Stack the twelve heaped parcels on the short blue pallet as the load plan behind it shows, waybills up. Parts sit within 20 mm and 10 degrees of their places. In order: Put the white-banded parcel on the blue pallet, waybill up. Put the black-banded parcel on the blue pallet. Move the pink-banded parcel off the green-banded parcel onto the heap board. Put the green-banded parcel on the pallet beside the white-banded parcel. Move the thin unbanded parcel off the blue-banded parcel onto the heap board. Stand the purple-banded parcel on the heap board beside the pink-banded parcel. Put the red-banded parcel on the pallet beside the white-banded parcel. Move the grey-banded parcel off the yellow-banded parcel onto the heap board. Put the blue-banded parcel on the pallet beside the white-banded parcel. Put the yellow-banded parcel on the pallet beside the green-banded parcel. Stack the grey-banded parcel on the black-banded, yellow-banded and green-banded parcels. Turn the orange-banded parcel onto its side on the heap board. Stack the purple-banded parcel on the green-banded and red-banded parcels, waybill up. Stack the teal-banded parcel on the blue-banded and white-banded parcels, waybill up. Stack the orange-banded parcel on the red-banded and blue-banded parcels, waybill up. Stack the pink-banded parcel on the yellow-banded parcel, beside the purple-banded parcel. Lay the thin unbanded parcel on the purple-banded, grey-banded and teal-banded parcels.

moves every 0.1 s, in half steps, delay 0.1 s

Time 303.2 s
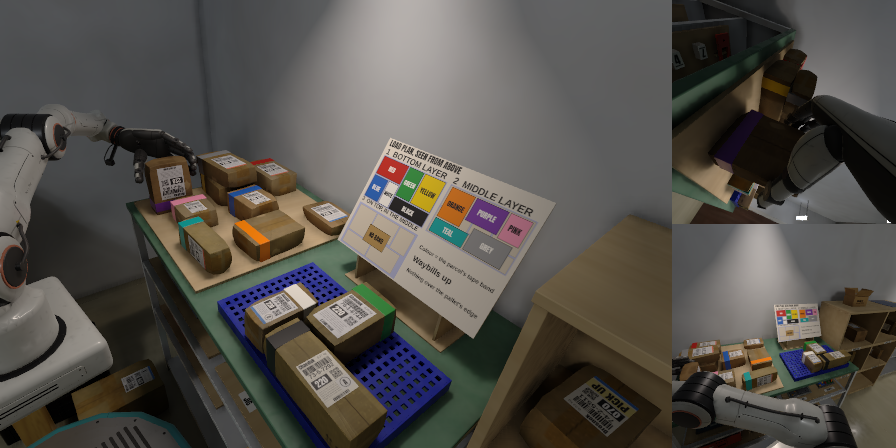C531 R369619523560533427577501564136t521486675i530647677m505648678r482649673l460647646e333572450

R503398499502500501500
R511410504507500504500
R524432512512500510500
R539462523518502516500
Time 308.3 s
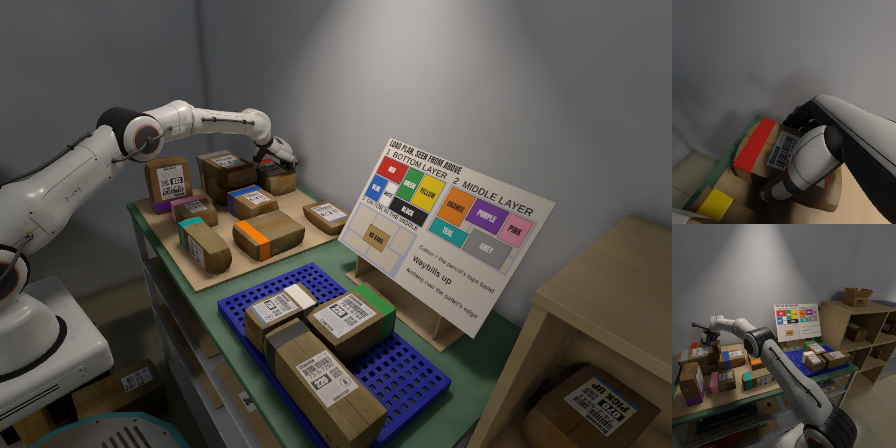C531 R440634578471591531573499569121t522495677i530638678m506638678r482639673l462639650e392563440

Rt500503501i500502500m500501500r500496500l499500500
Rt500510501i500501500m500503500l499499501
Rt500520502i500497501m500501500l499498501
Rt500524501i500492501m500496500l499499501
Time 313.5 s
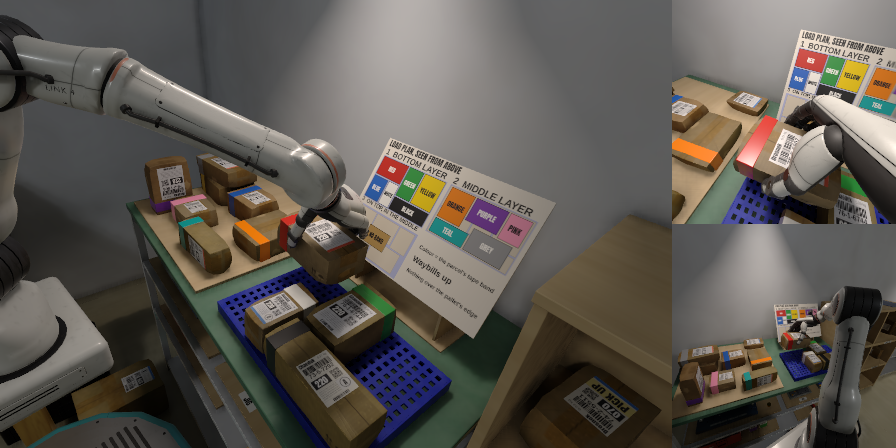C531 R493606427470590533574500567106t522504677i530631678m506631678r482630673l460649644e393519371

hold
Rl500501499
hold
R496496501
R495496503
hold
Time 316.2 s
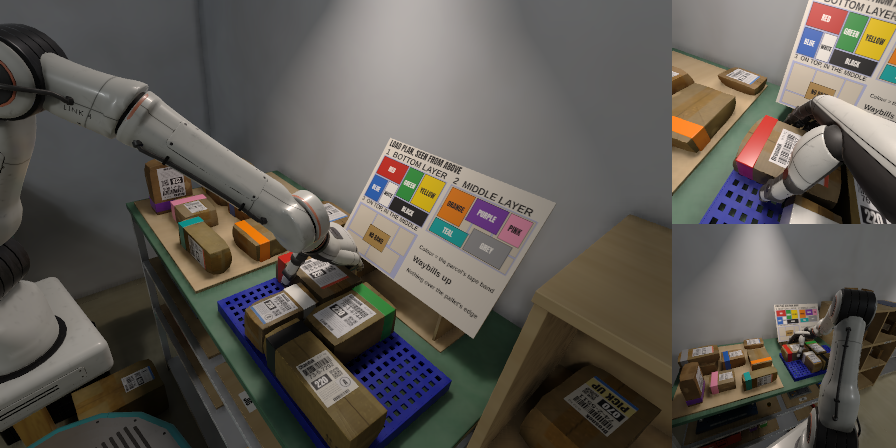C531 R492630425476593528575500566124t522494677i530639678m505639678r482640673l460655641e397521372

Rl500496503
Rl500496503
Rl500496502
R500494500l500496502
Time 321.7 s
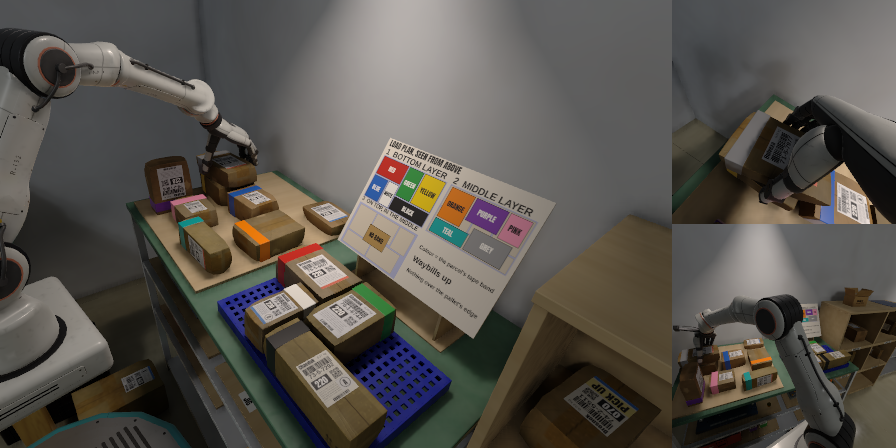C531 R410619549482597516567501574128t521491677i530641678m505641678r482642673l460642649e371527417

hold
Rt500502500i500498500m500498500r501497500l500501500
Rt500508500i500492500m500493500r501492500l500496502
Rt500511500i500489500m500489500r500488500l501492504
Rt500511500i500490500m500489500r500488500l500490505
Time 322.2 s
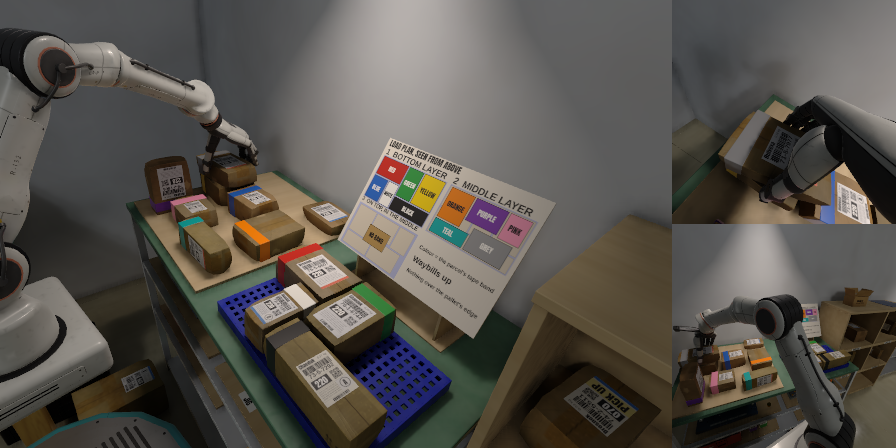C531 R410619548482597516567501574122t521495677i530638678m505639678r482639673l460641649e371527417

Rt500501500i500501500m500501500r500497500l500499500
Rt500509502i500500501m500502500r500499500
R499498497t500518502i500495501m500500499r500501500l500498501
Rt500521502i500492501m500497500r500499500
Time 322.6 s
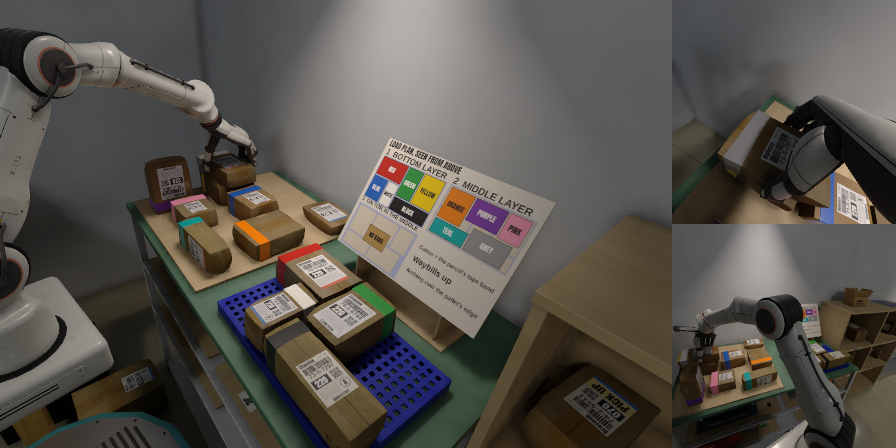C531 R410619548482597516567500574114t522498677i530633679m505633678r482630673l461634652e371527416

R501496498t499520501i500492501m500496500r500497500l500497501
R501484498i500491500r500496500l500498501
R501468498i500490500m500496500l500499500
R501456498l500498501
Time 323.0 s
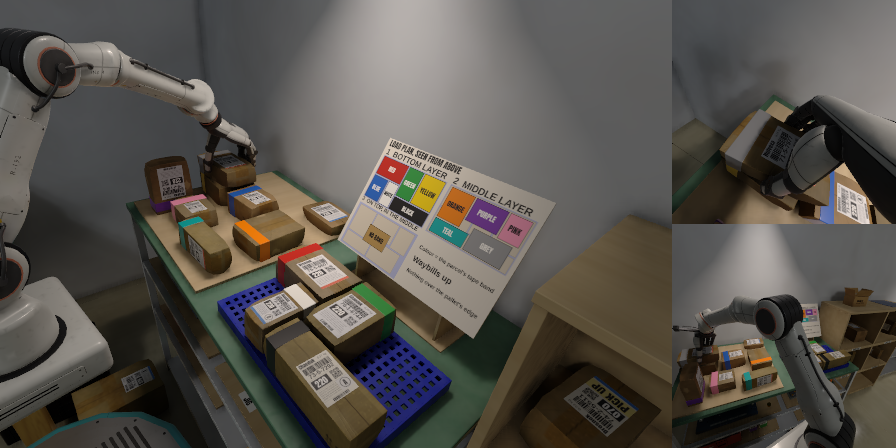C531 R410618549482597515567501574108t523502678i529632679m505632678r482630673l461633653e371527416

R501456496r500496500l500499501
R501474496l500498501
Rl501499500
Rt498518500l501498501
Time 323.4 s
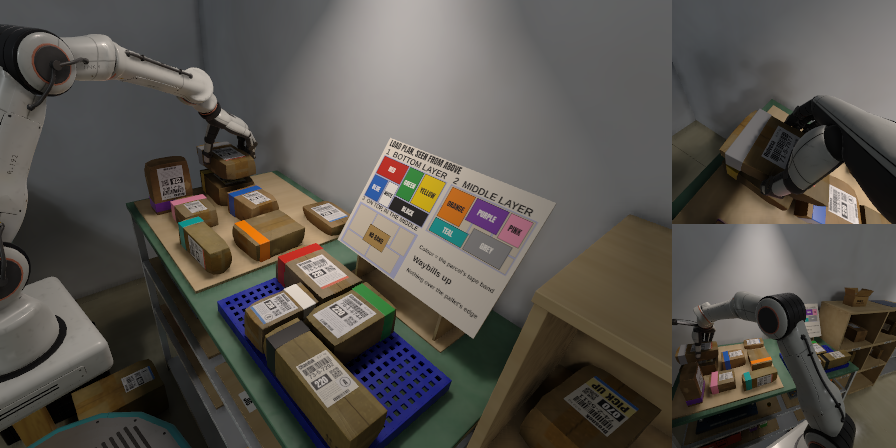C531 R410611548482597516567500574107t523502678i529631678m505631678r482630672l460633653e371525415

hold
R505496497
R527496500500502500500l501500500
R558498504500504500500
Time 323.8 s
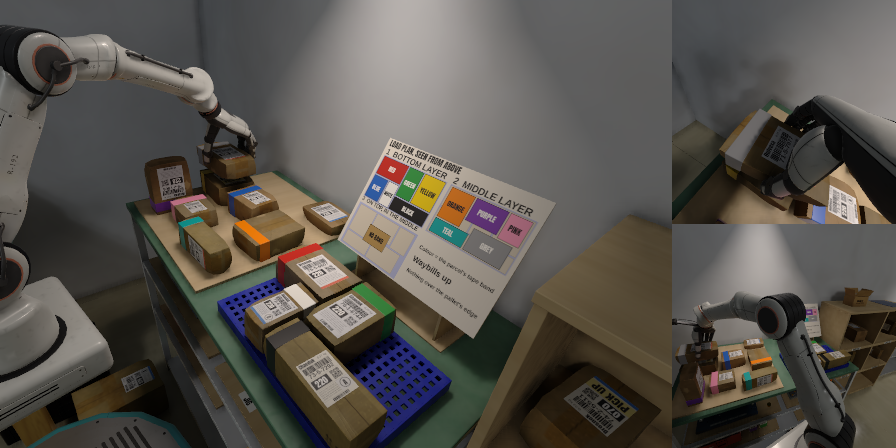C531 R410611549482597516567501574107t523502677i529631678m505631678r482629672l461632653e371526415

R586500506500504500500
R603500507501506498500
R608498509501506498500
R608500509501506498500
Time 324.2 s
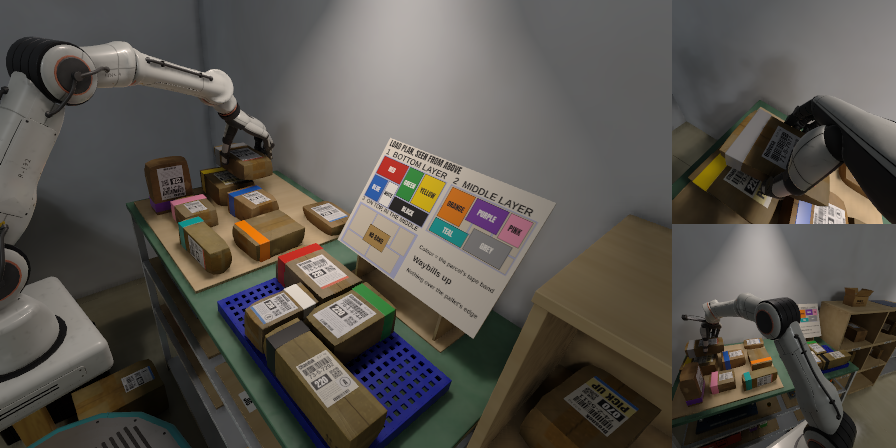C531 R427611550483597516570501572107t523502677i529631678m505631678r482629672l461633653e378531420

R606508508501506498500
R604518508501506498500
R588546507501506498500
R568572505501506496500
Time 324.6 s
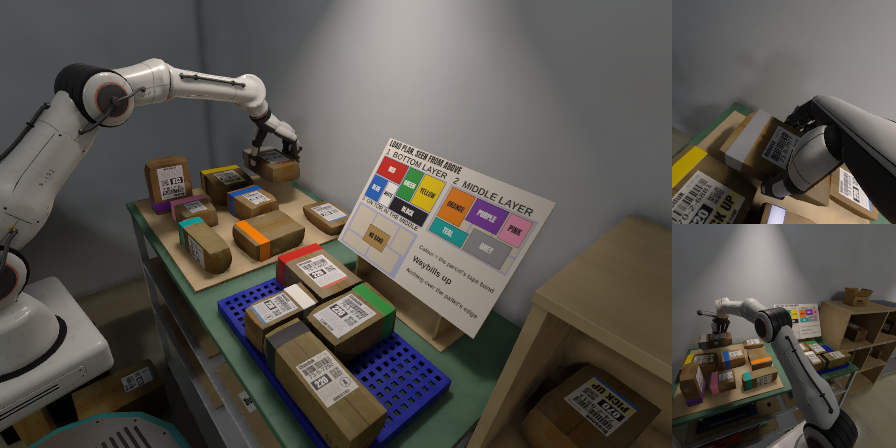C531 R450614553484598515572501569107t523502677i529631678m505631678r482629672l461633653e389542427

R549588503
R534582500
R517562499503502499500
R505540497t498514501i500493501m500498500r501497500
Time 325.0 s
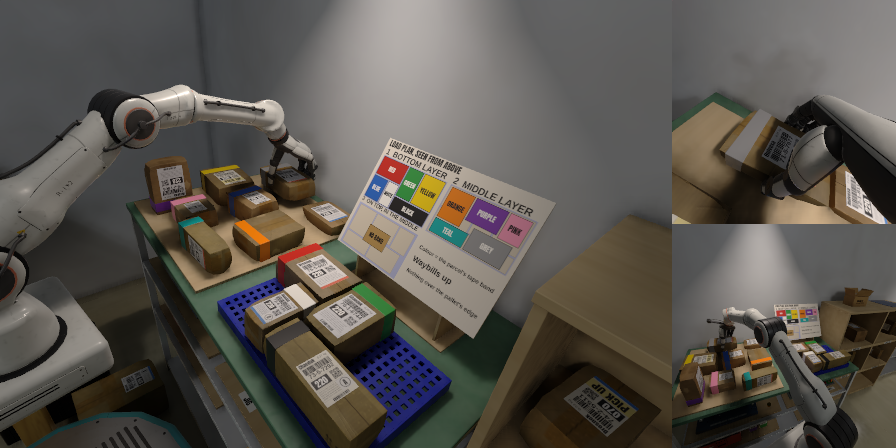C531 R462632554485598515574501567107t523502677i529631678m505631678r482629672l461633653e396552432

R501516498t499505500i500498500m500499500r500499500l500499500
R499506497t500499500i500501500m500501500r500501500l500501500
Rt500499500m500502500r500502500l500502499
Rt499500500i500503500m500503500r500503500
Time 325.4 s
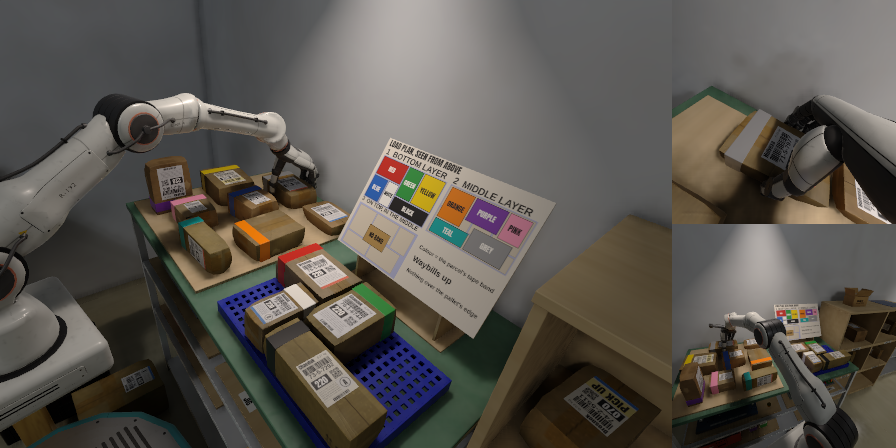C531 R463637554486598516574500567110t523499677i529631678m505631678r482629672l461632653e396554433

Rt499500500i500503500m500503500r500503500l500503499
Rt499496500i500506500m500507500r500507500l499508497
Rt499494500i500506500r500509500l499509496
Rt499495500m500505500l499506497
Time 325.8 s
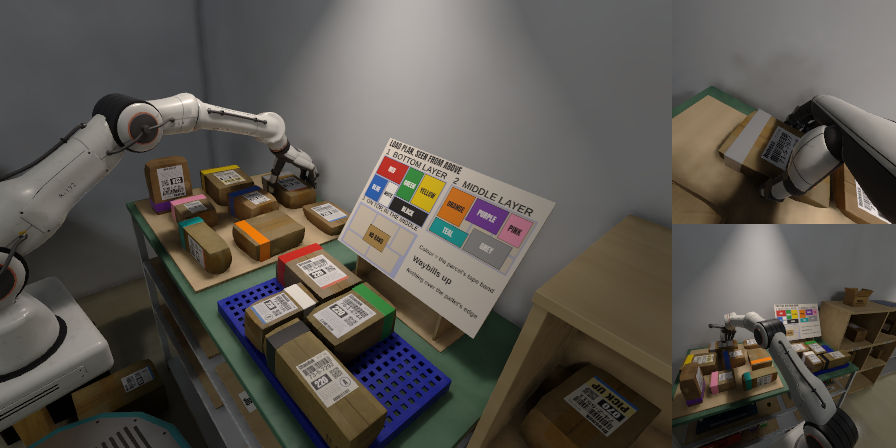C531 R463637554486598516574500567117t523497677i529635678m505635678r482634673l461635652e396554433

Rt499499500
hold
hold
R499470497l500499501
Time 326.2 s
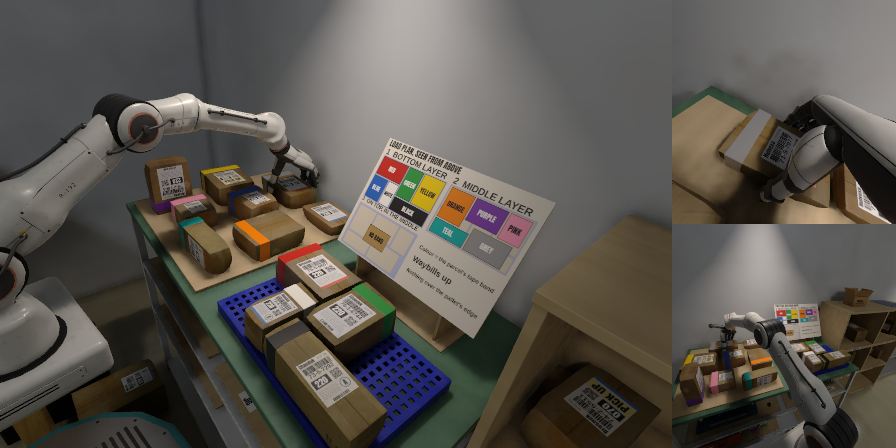C531 R463637554485598516574500567125t521493677i530640678m505640678r482641672l460641649e396554433

R497442495
R490426484499500497500
R479430466495498496500
R461448444492496493500
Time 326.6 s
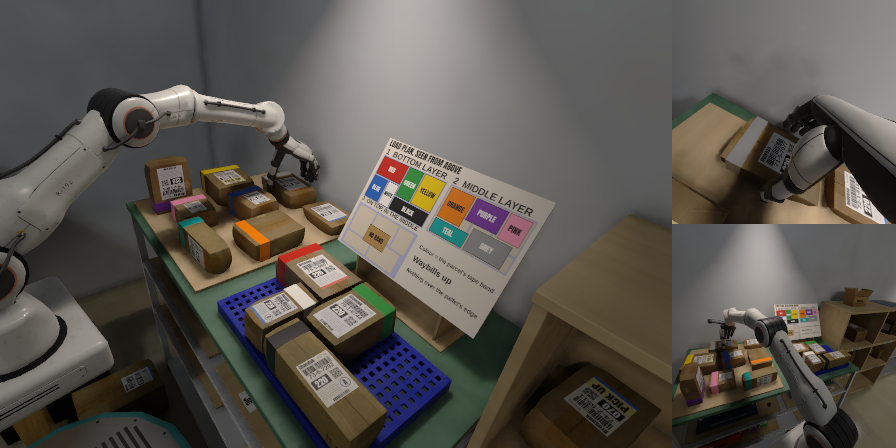C531 R462628553486598516575500567125t521493677i530640678m505640678r482641672l460640649e395550430

R449466421490494493500t500502500i500498500m500498500r500497500
R440486412488494492500t500503501i500499500m500499500l500498501
R440494410488494490500t500509502i500496501m500498500
R437500409487494489500t500501500i501500500m501500500
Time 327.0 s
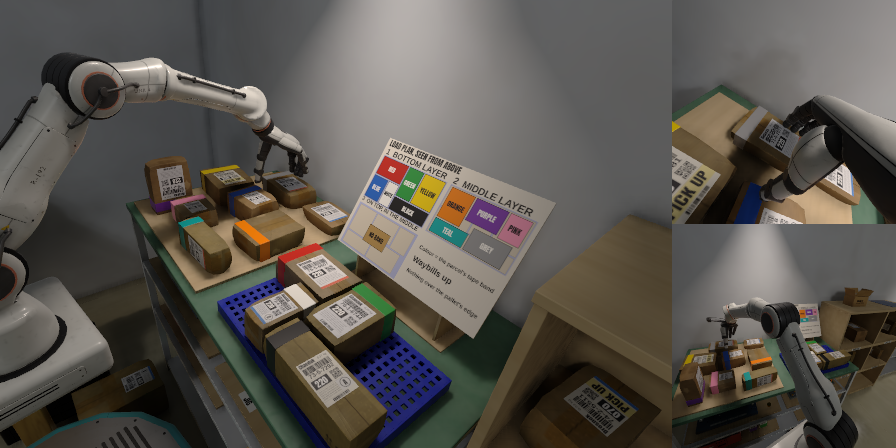C531 R453620538492599510572499569122t521495677i529638678m505639678r482639672l460640650e386533419

R440500412486494491500t500506501i500497501m500498500
R449502423487496494500t500512501i500494501m500496500
R462504442491496495500t500517501i500492501m500495500
R479504466t500512500
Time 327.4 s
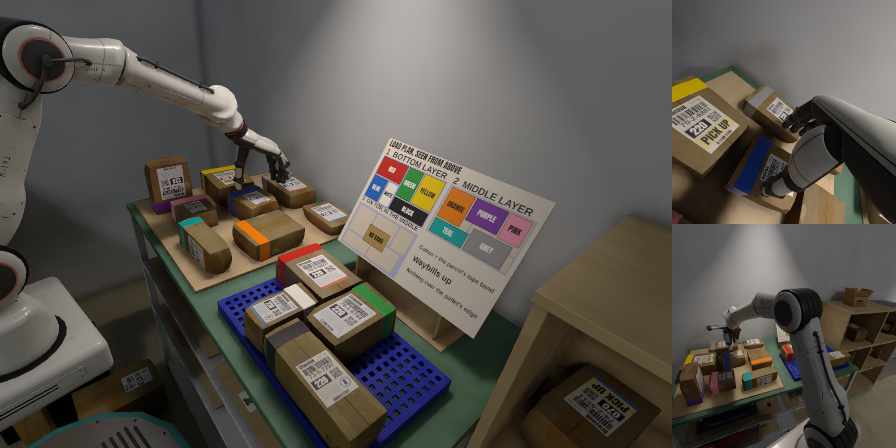C531 R441620520499600503570499571111t522503679i530635679m505637678r482638672l460638651e375521405

R493502487496498501500t500488498i500506499m500502500
R499500497t500482498i500508498
hold
hold
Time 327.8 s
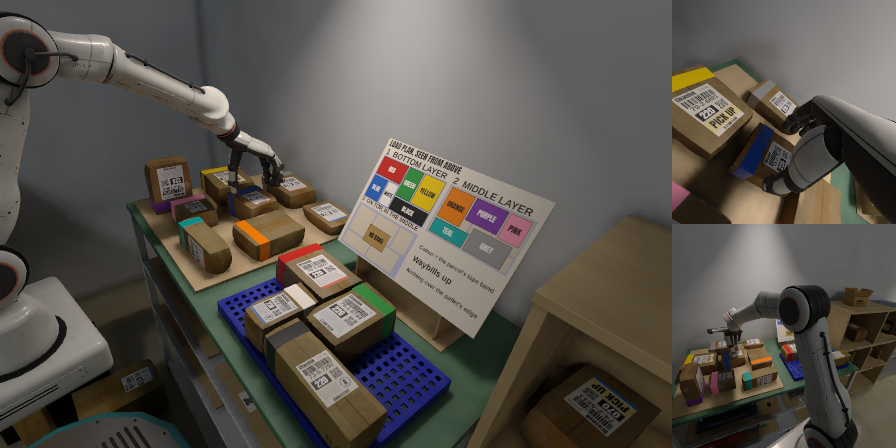C531 R438621516500600500569500572112t521502678i530635679m506636678r482638672l460638651e374520403

hold
hold
R501514498500502500500
R500532500500504500500
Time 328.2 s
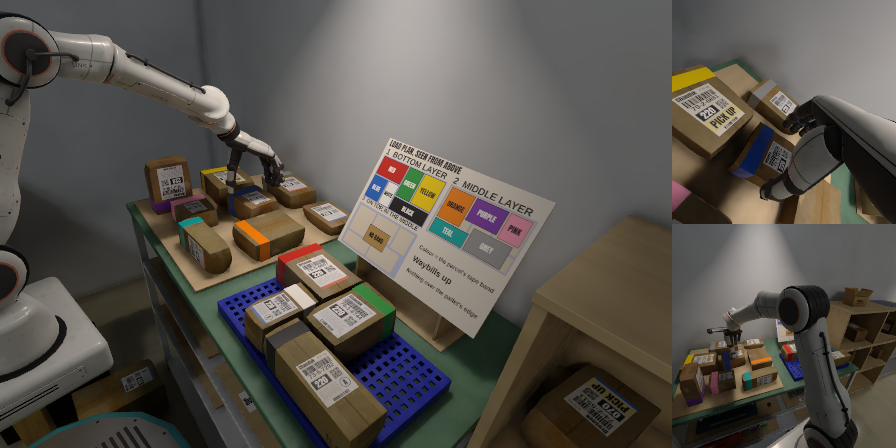C531 R438621516500600500569500572119t521496677i530637678m506637678r482638672l460638651e374520403

R500548500
R499548497
R499540496
R499524497
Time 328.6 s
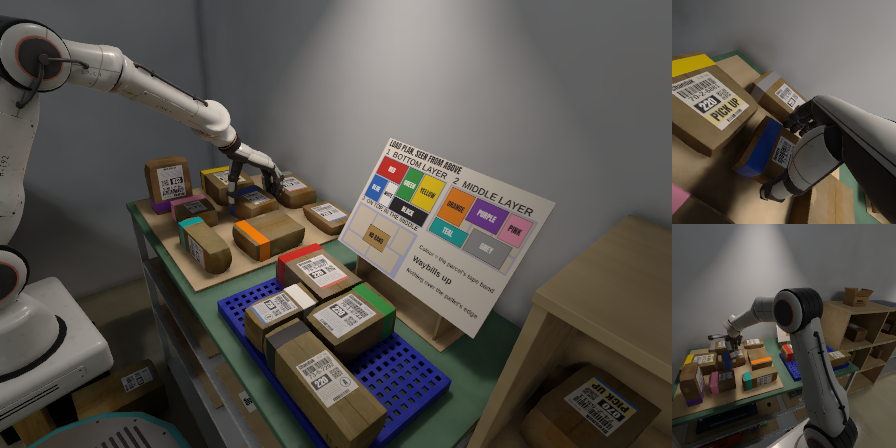C531 R438631516500600499570501571119t521496677i530637678m506637678r482638672l460638651e375522406

R501510498
hold
hold
Rt500502500i500496500m500498500r500497500l500498501
Rt500507500i500491500m500492500r500491500l500494503
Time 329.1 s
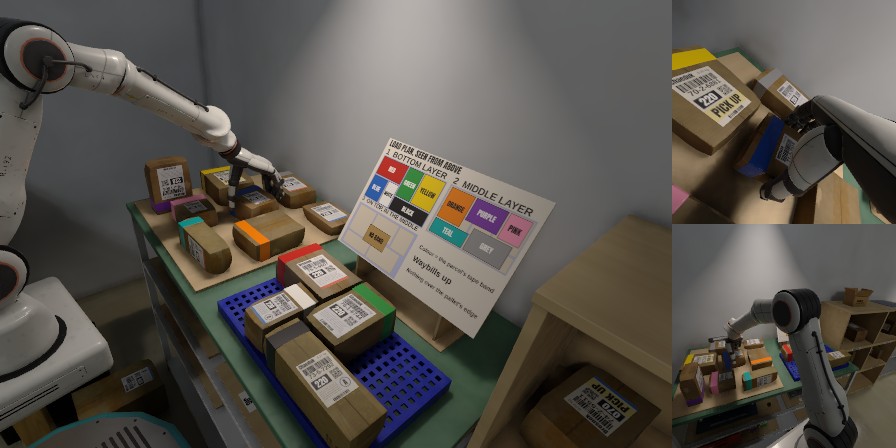C531 R438633516500600500570500571119t521496677i530637678m506637678r482638672l460638651e376522407

Rt500511500i500487500m500488500r500487500l501490504
Rt500510500i500494500m500488500r500489500l501491503
Rt500498500i500499500m500500499r500499500l500497501
Rt500507501i500496501m500501500r500499500l500498501
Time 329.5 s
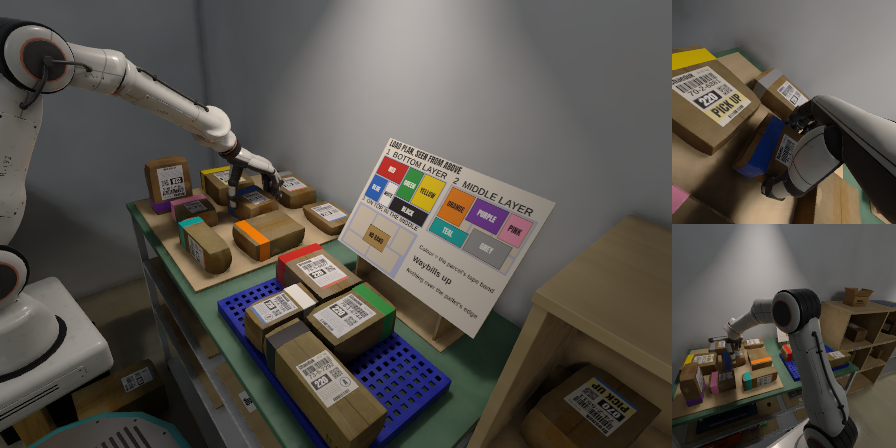C531 R438633516500600500570500571104t522502677i530628678m506627678r482627672l461627655e376522407

Rt500516501i500492501m500499500r500499500
Rt500523500i500489500m500495500r500498500
R499496497t500521500r500497500
R499480497t500521500i500488500m500495500
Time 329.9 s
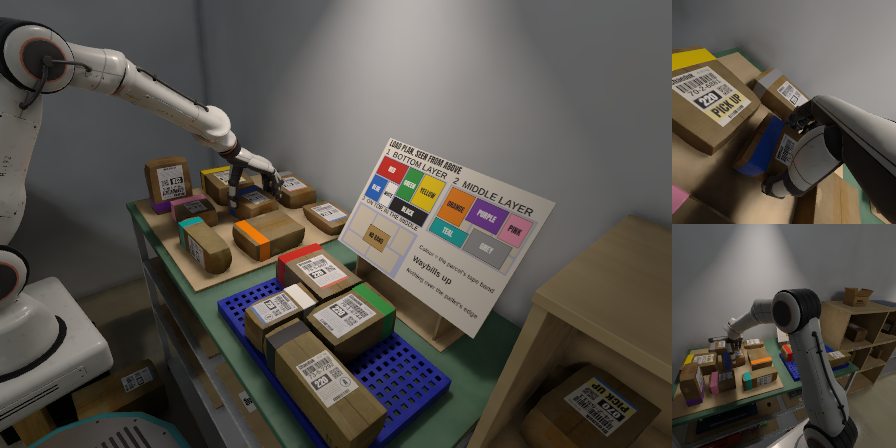C531 R438633516500600500570500571102t522504677i530627678m506628678r482628672l461627655e376522407

R501464498
R501454498t499519500m500495500
R501456498l500499500
R501470498
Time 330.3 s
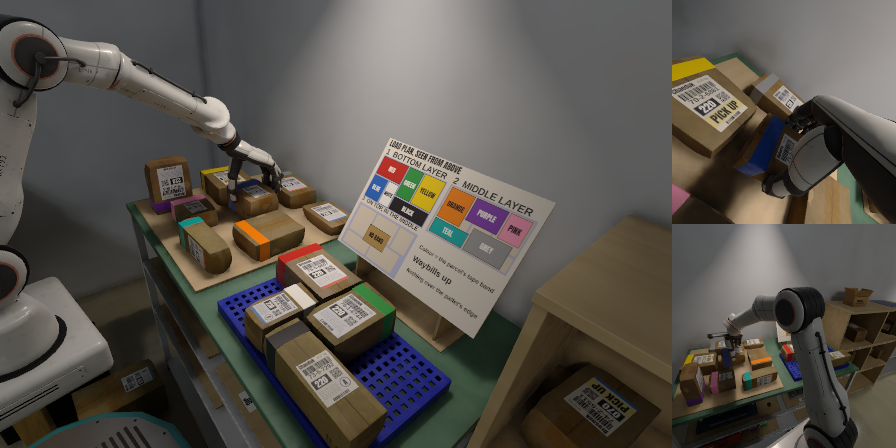C531 R438627516500600500570500571101t522505677i530627678m506627678r482627672l461627655e375521405

hold
Rr501497500l500498501
hold
R499492496
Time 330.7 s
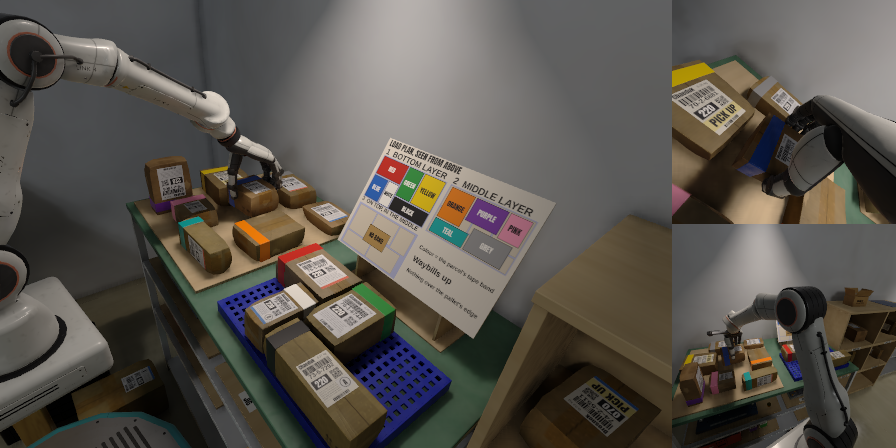C531 R438624516500600500570500571101t522505677i530627678m505627678r482627672l461627655e374520404

R501468492499498502500l501500500
R504444482497494503500
R508438461494484505500
R513446439491474508500
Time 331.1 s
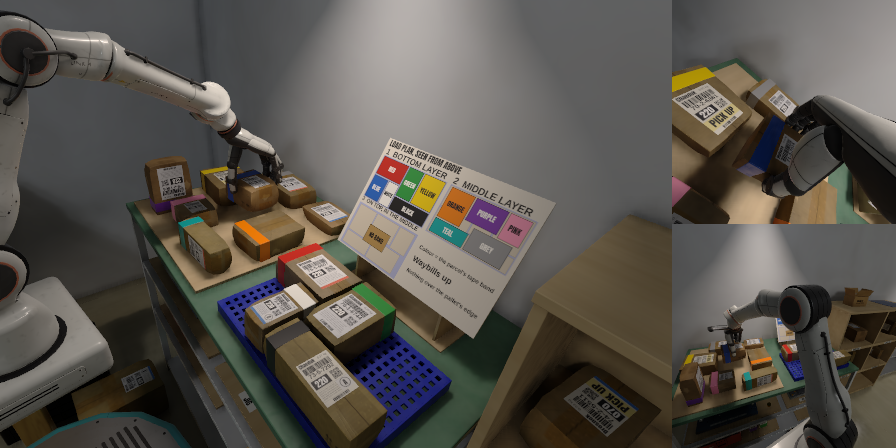C531 R438617514499600498568502574101t522505677i530627678m506627678r482627672l461627655e373519402

R516462423488468511500
R516476415488466511500
R518486411489464509500
R516490411489464507500
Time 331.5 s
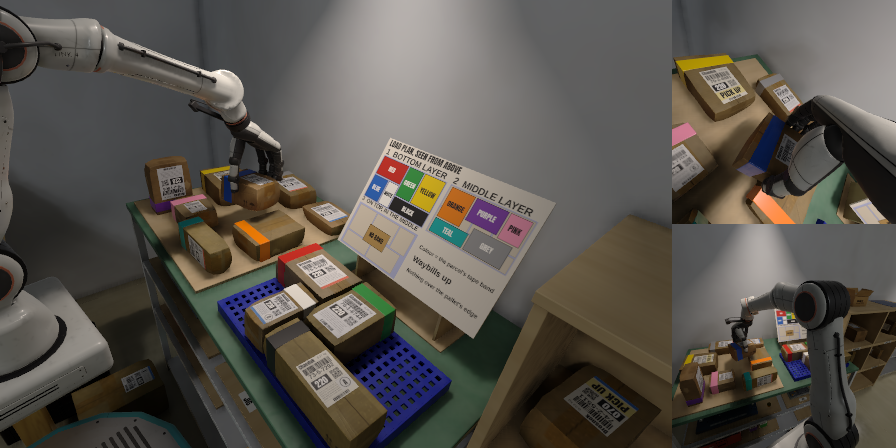C531 R442610497494599489548512587101t522505677i530627678m506627678r483627672l462627655e373516393

R516490411490464505500
R514490408491462503500
R516488404492462504500
R516488402495462503500
